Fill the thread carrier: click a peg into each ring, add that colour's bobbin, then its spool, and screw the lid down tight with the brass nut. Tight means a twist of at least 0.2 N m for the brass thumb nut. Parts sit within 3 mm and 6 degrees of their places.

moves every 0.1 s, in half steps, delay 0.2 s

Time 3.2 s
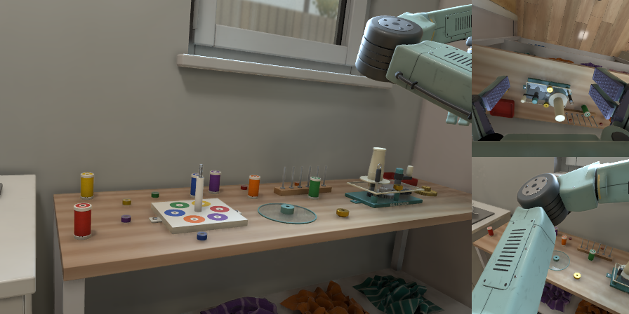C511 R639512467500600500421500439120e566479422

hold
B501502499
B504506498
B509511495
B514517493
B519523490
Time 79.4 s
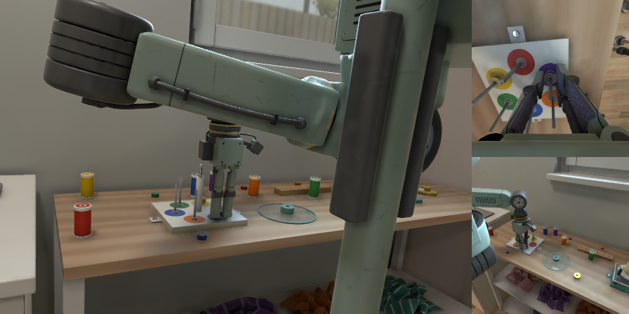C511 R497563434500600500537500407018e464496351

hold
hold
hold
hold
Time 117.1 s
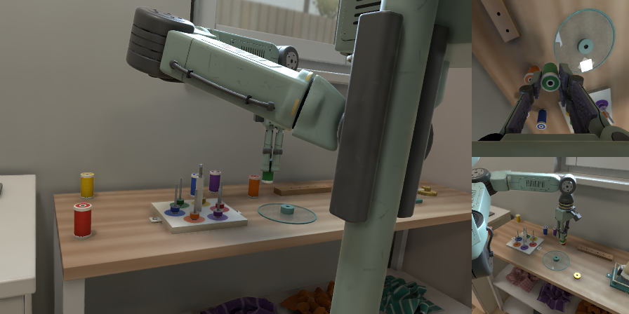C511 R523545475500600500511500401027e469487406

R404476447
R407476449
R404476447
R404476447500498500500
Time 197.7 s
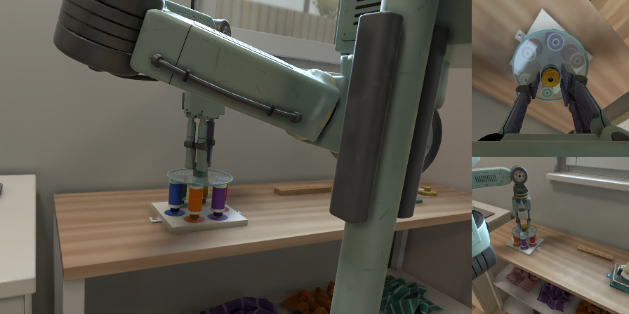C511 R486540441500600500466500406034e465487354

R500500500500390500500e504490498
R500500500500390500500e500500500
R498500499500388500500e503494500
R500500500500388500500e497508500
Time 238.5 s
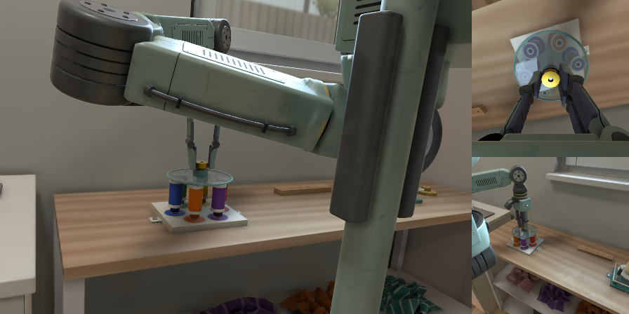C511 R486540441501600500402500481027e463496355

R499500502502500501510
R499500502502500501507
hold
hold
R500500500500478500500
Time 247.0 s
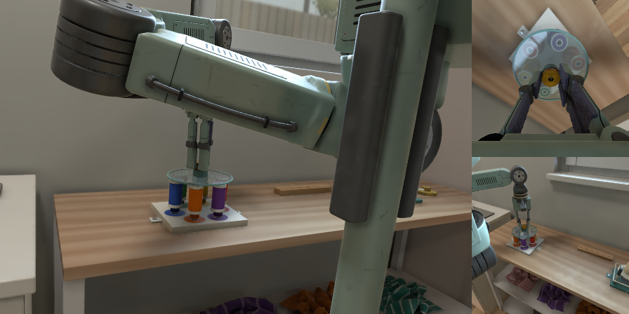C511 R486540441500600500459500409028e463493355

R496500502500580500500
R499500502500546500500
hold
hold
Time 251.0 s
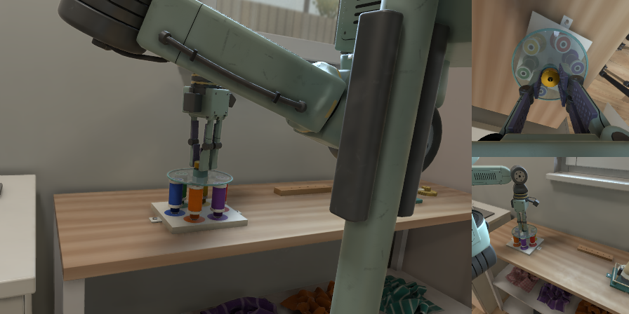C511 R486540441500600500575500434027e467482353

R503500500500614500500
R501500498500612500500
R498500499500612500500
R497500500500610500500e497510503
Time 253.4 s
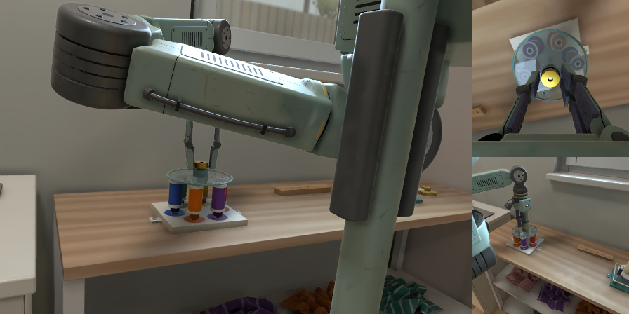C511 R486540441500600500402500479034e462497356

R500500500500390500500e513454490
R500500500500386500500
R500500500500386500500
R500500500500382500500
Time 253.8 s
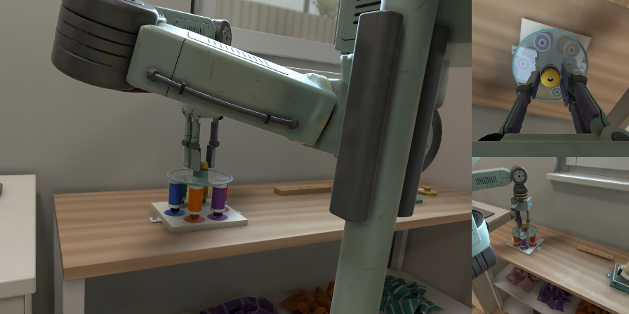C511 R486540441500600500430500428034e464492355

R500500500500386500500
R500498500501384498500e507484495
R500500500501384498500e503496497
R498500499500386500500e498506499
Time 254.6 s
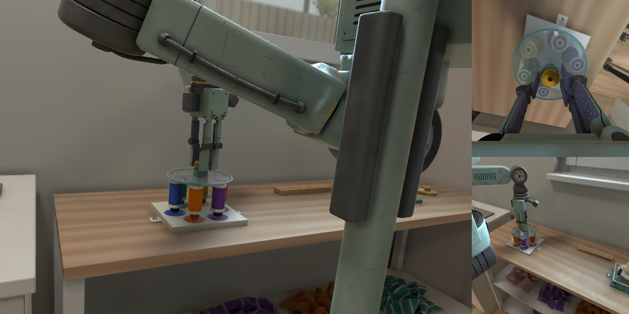C511 R486540441500600500575500434034e467482353

hold
R500500500500500500485
hold
hold
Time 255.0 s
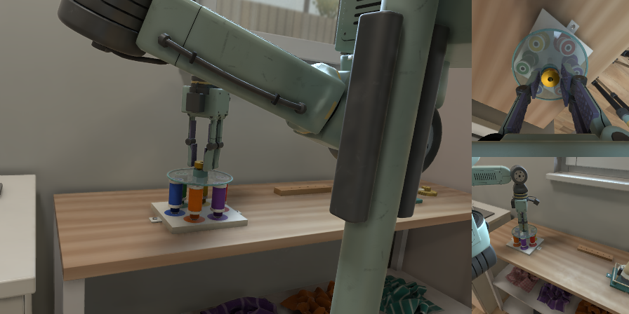C511 R486540441500600500588500452034e467482353

hold
hold
hold
R500500500500508500500
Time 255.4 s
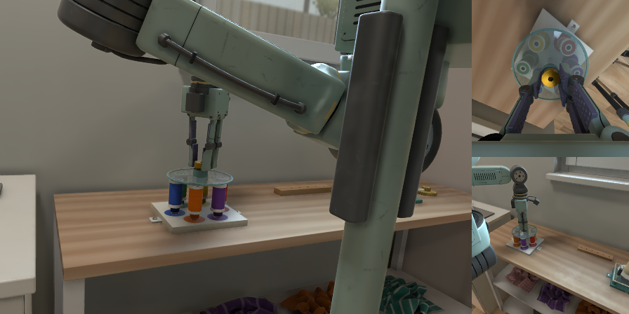C511 R486540441500600500588500452028e467482353

R500500500500540500500
R500500500500576500500
R500500497500598500500
R498500499500604500500
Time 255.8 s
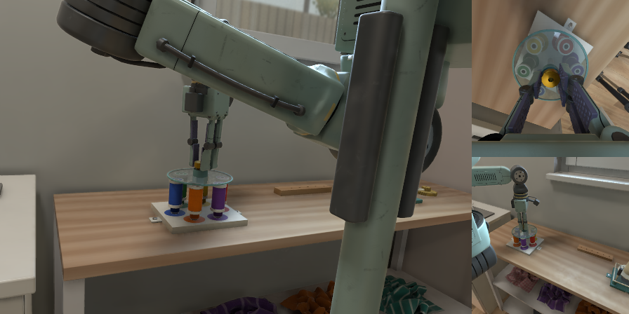C511 R486540442500600500578500438027e467483353

R500500500500604500500
R501500498500602500500
R498500499500602500500e499506502
R497502500499602502500
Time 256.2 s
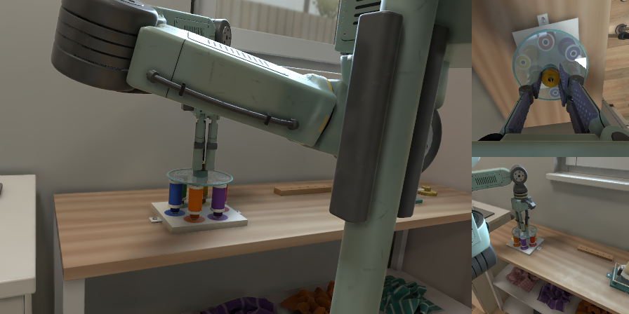C511 R486540441500600500519500402028e464492355

R499502502499604502500e502490501
R501500498500602500500e501496498
R498500499500604500500
R497500500500594500500e501496498
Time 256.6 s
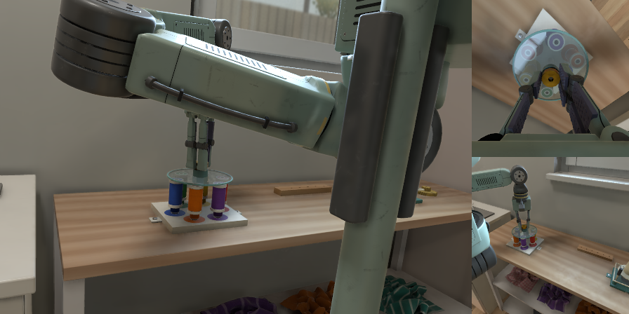C511 R486540441500600500450500414028e463494355

R499500502500562500500e505480497
R500500497500526500500
R498500499
hold
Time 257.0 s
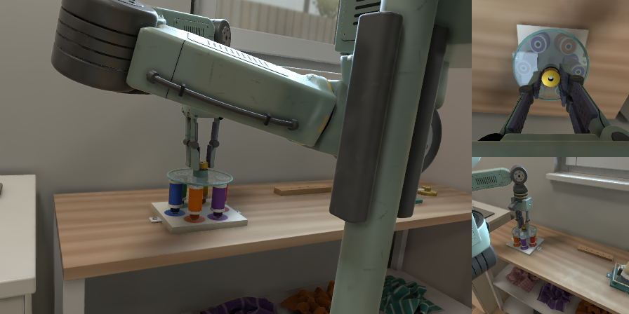C511 R486540441500600500413500451027e464492355

R498500499499506502500
R498500499499534502500
R498500499500560500500
R497500500500550500500
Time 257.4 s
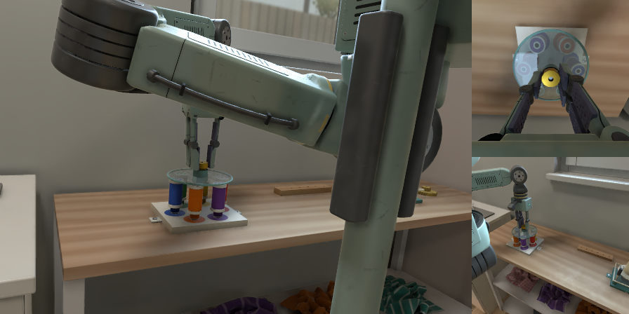C511 R486540441500600500411500455027e464492355

hold
hold
hold
R499500502502536501500
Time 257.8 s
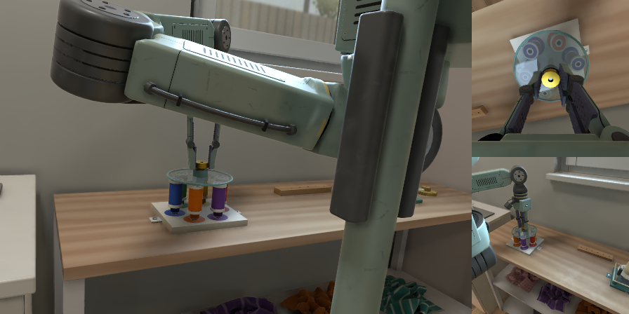C511 R486540441501600500402500481027e463495355

R499500502502564501500
R497500503502554501500
hold
R500500500500506500500
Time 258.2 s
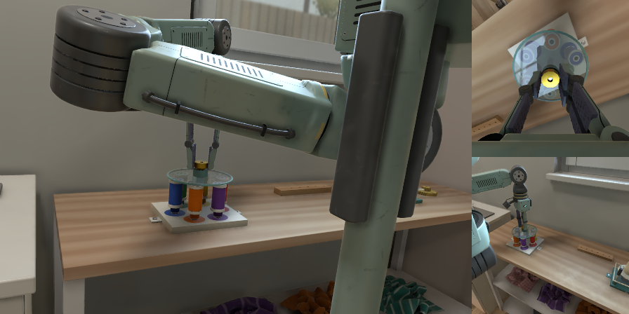C511 R486540441500600500400500507028e462498356

hold
R498500499500500500510
R498500499500500500507
hold
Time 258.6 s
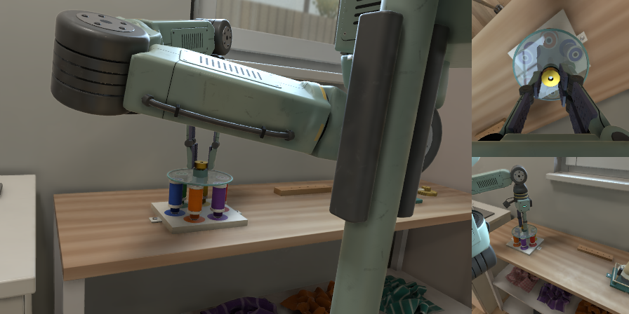C511 R486540441500600500401500512027e462499357

hold
R500502500500492500500
R500500500500456500500
R500500500500416500500e509464492
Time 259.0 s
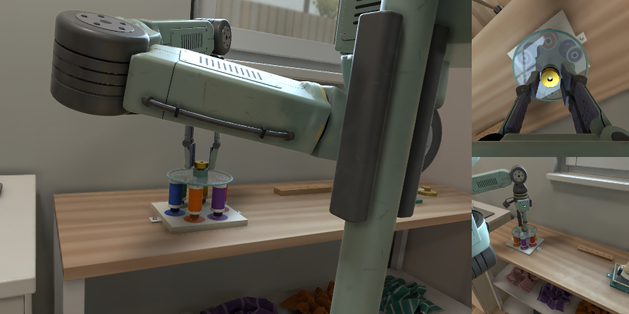C511 R486540441500600500401500512034e462499356

R500500500500394500500
R500500500500388500500
R500500500500388500500
R500498500500386500500
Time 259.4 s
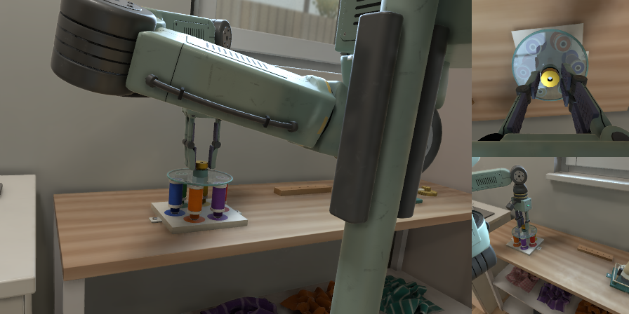C511 R486540441500600500410500456034e463493355

R500498500500388500500e518450489
R500500500500388500500e516456493
R500500500500386500500e507484495
R500500500500386500500e501498496
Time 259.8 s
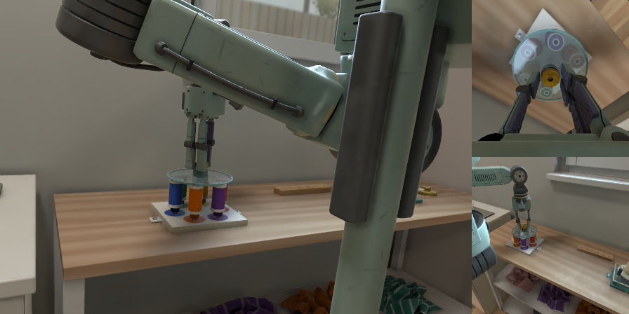C511 R486540441500600500468500405034e466484353

R500500500500388500500e497506500
R500500500500396500500
R500500500500434500500
R498500499500472500500
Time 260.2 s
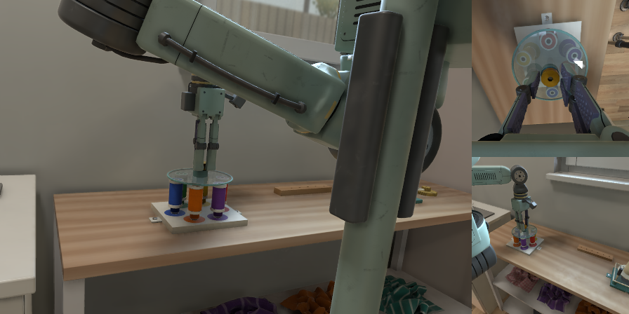C511 R486540441500600500546500411034e467482353

R500500500
R500500500500500500485
hold
hold
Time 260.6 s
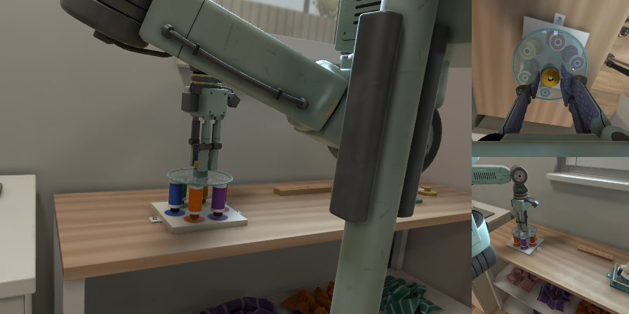C511 R486540441500600500563500423034e468480353

hold
hold
hold
R500500500500506500500
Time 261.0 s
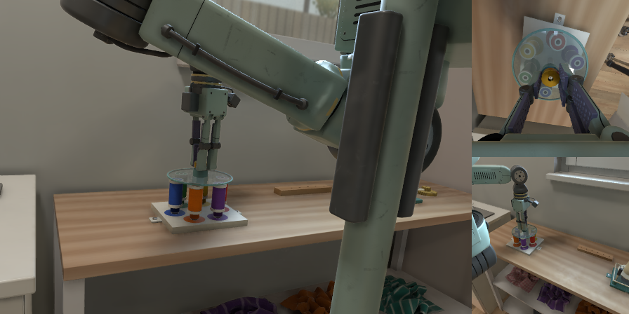C511 R486540441500600500563500422027e468480353

R500500500500540500500
R502500501500576500500
R503500500500598500500
R501500498500600500500
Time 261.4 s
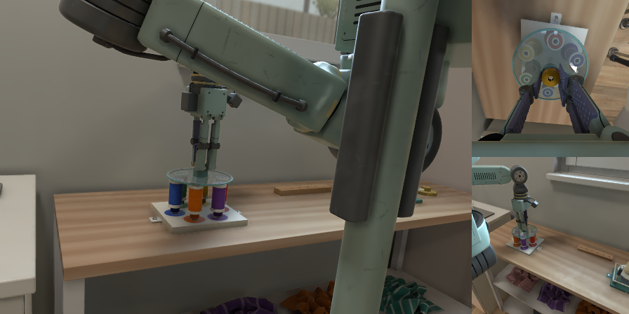C511 R486540441500600500549500413028e468481353

R498500499500600500500
R497500500500602500500
R499500502500602500500
R501500498500602500500e499506502
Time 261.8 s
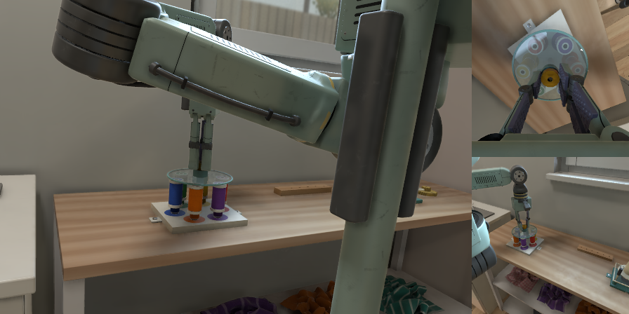C511 R486540441500600500483500402028e464490354

R498502499500602500500e501498498
R497502500500596500500
R499500502500562500500
hold
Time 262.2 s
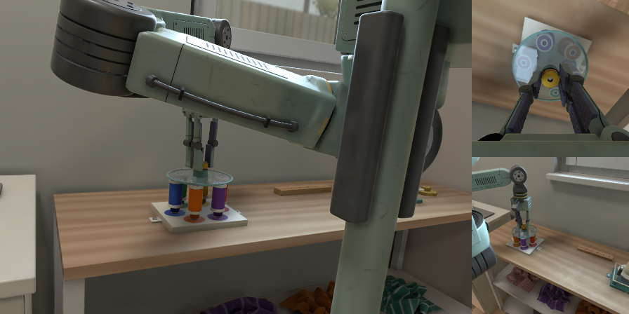C511 R486540441500600500423500436028e463493355

R498500499
hold
R498500499500506500500
R498500499500536500500e505480494
R498500499500562500500e505480494
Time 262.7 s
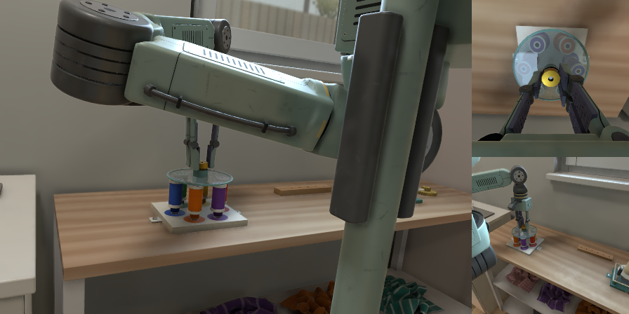C511 R486540441500600500412500452027e463496356

R498500499499552502500
hold
hold
hold
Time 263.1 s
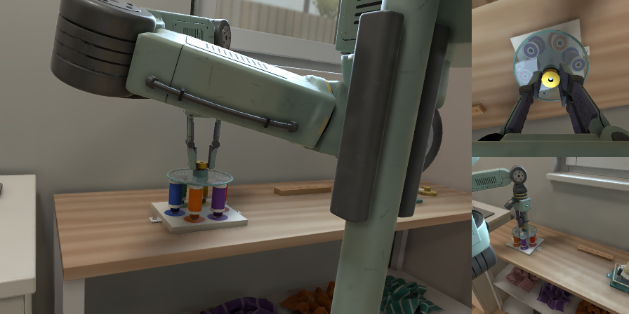C511 R486540441500600500402500480027e463494355

R499500502502500501510
R499500502502500501507
hold
hold
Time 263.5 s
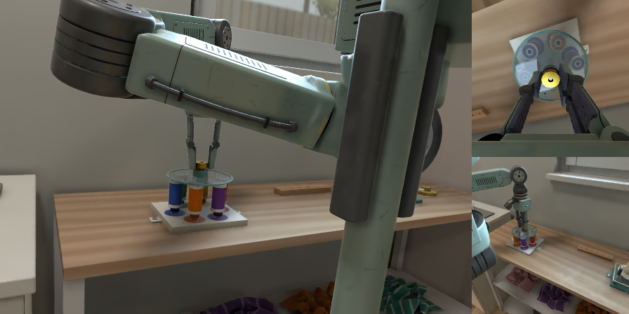C511 R486540441500600500402500482029e463494355

R500500500500476500500
R500500500500436500500
R500500500500406500500
R500500500500396500500
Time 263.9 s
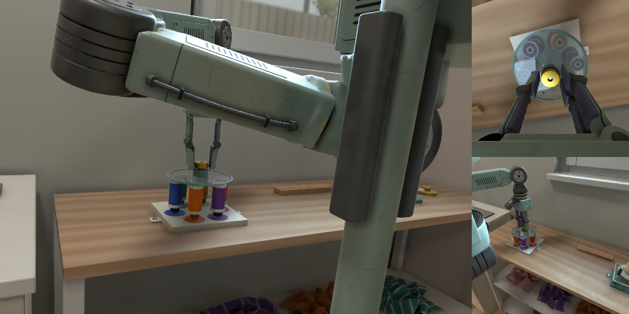C511 R486540441500600500404500471034e463493355

R500500500500392500500
R500500500500392500500e518452492
R499500502500394500500e510476495
R500500500500392500500e505488497
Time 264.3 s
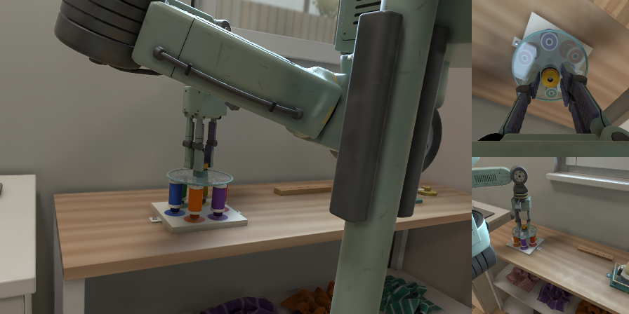C511 R486540441500600500448500414034e466486354

R500500500501392498500e497510500
R500498500500392500500e500500497
R500500500500392500500e501496498
R500500500500392500500e500500500
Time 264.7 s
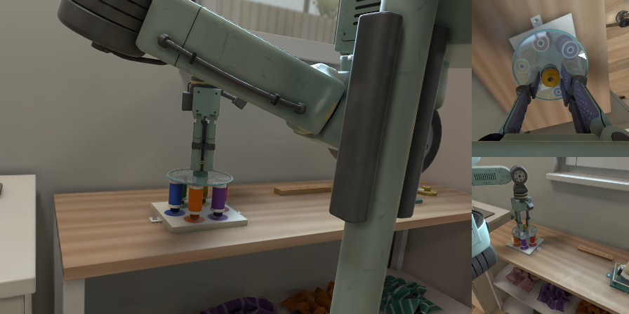C511 R486540441500600500522500402034e467482353

R500500500500414500500
R500500500500454500500
hold
hold
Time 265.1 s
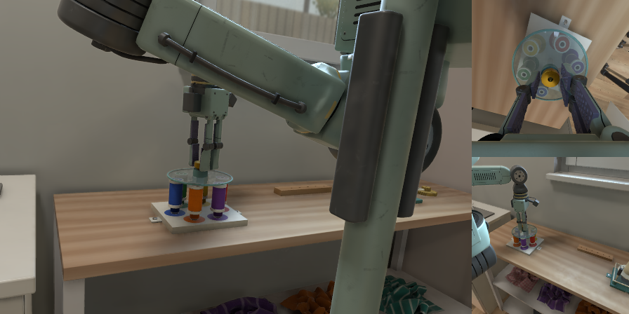C511 R486540441500600500577500436034e467482353

R500500500500500500485
hold
hold
hold
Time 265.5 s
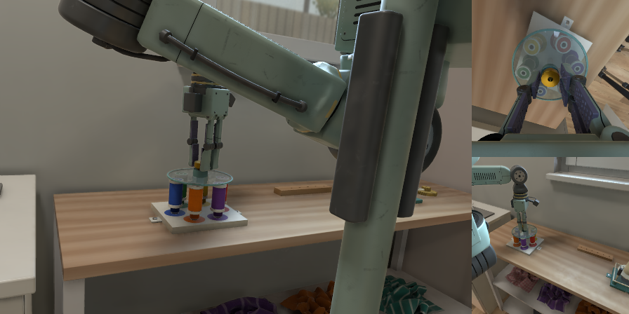C511 R486540441500600500578500437030e467481353

hold
hold
R500500500500524500500
R500500500500564500500
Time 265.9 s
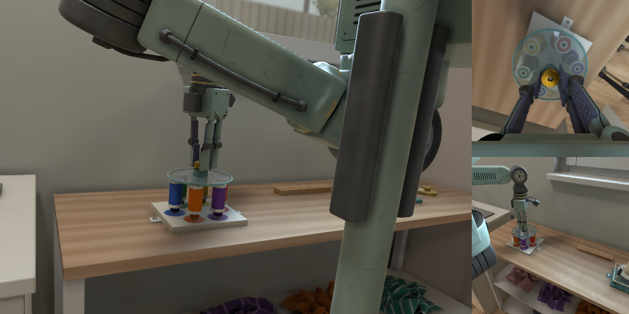C511 R486540441500600500578500437027e467481353

R500500500500596500500
R500500500500610500500
R501500498500614500500
R500500500500614500500
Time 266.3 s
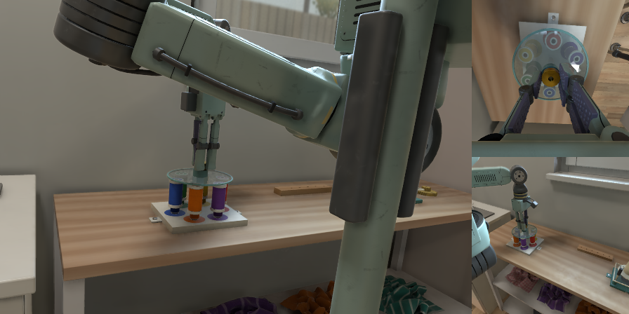C511 R486540441500600500541500409028e466486353

R497502500500610500500e493522505
R499502502500610500500e499504504
R501500498499612502500e499504502
R498500499499610502500e501494498
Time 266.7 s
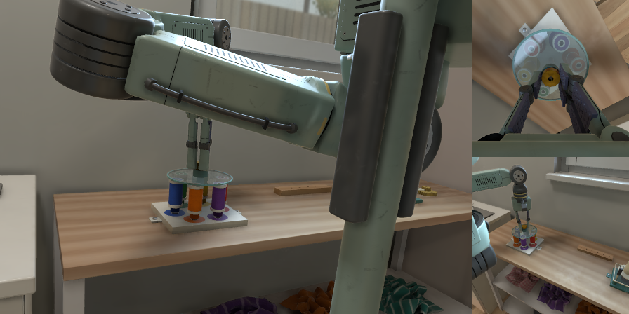C511 R486540441500600501464501407028e463494355

R497500500500588500500e503490500
R499500502500548500500
hold
hold
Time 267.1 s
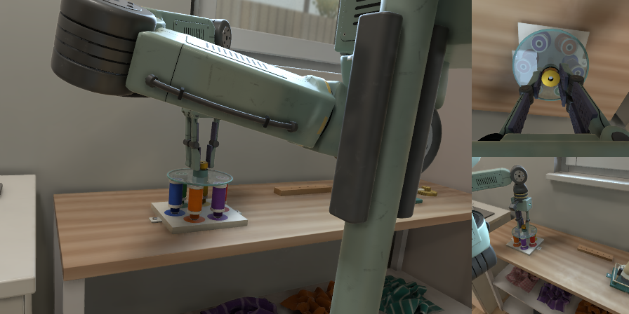C511 R486540441500600500414500449028e463493355

R498500499500536500500
R498500499500564500500
R498500499500552500500
R497500500500522500500
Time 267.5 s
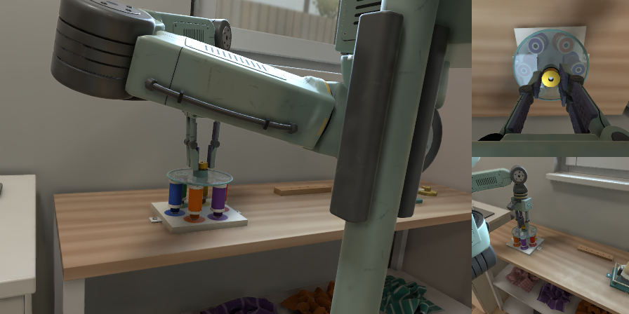C511 R486540441500600500407500464028e463494355

hold
hold
R499500502502500501510
R499500502502500501507
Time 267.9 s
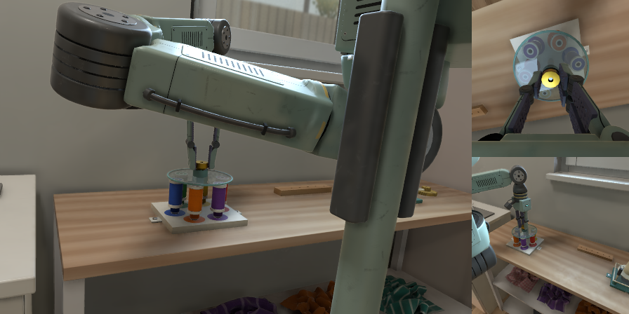C511 R486540441501600500402501480027e462497356

hold
hold
R500500500500492500500
R500500500500454500500
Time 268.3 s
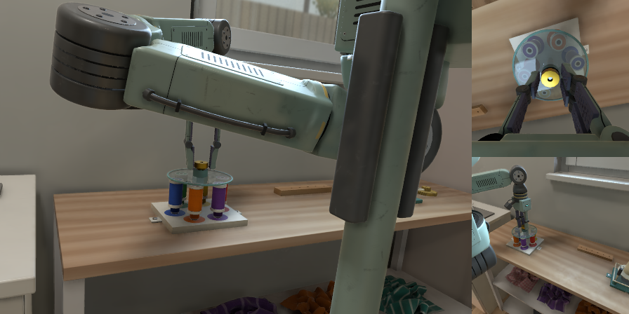C511 R486540441500600500402500480034e462497356

R500500500500412500500
R500500500500388500500
R500500500498384499500e515450492
R500500500498382499500
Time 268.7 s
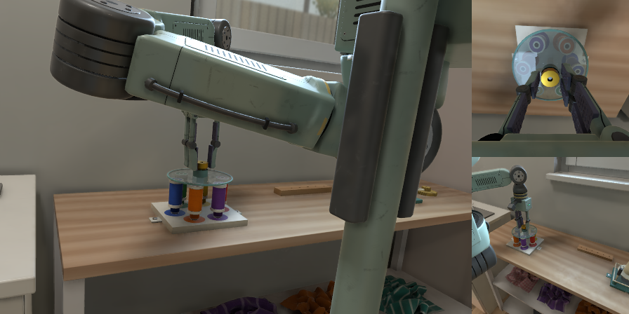C511 R486540441500600501418500443034e463494355

R500500500500382500500
R500500500500380500500e511472493
R500500500500384500500e505486497
R500500500500384500500e500500500
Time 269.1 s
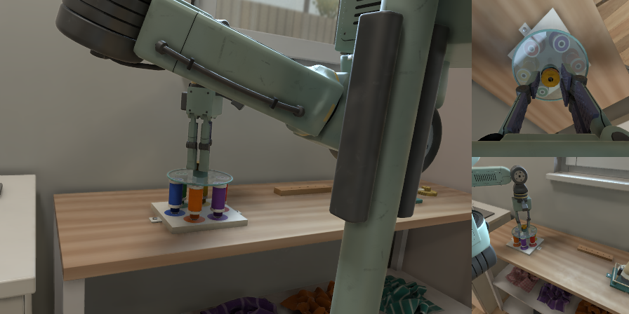C511 R486540441500600500486500401034e466484353

R500500500500392500500e500502500
R500500500500428500500
R500500500500470500500
hold
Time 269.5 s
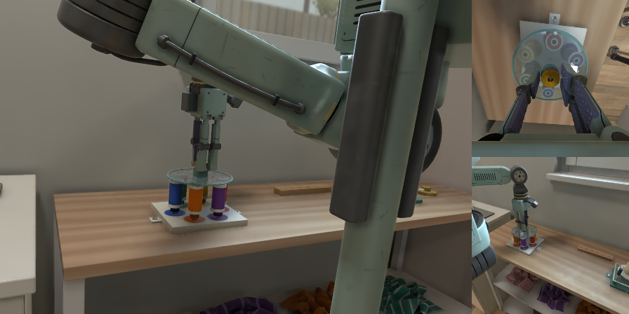C511 R486540441500600500560500420034e467483353

R500500500500500500485
hold
hold
hold
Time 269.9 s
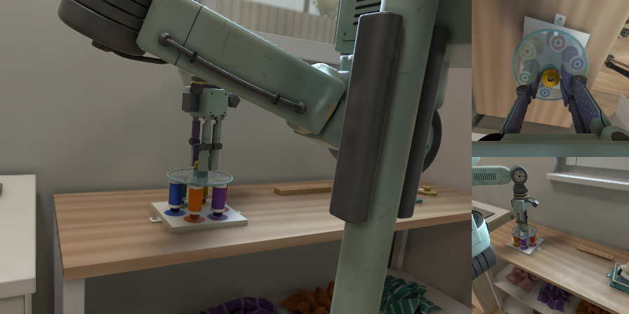C511 R486540441500600500564500423031e467482353

hold
hold
R500500500500508500500
R500500500500540500500
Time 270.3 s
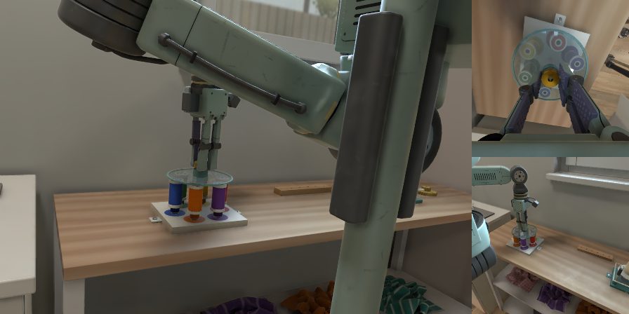C511 R486540441500600500564500423027e467482353

R500500500500576500500
R503500500500596500500
R501500498500602500500
R498500499500600500500
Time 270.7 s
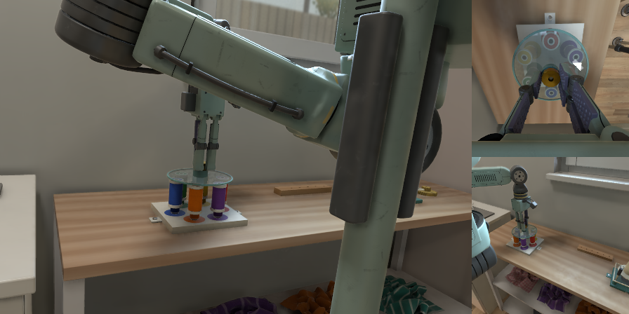C511 R486540441500600500535500406028e466485353

R497500500500600500500
R500500500500602500500e497508503
R501500498499602502500e500496500
R498500499500600500500e500500500
